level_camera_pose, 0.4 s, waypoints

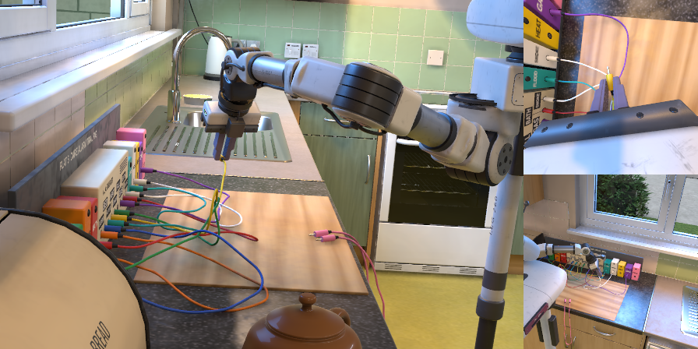R -63 321 1593, -17 88 44, 93 0 36, 11. Base. Camera 456, 1 22 98, 100 -7 0
R484580648483588544593500536011 B500500500

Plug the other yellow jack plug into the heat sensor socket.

R472584662461588528559500581000
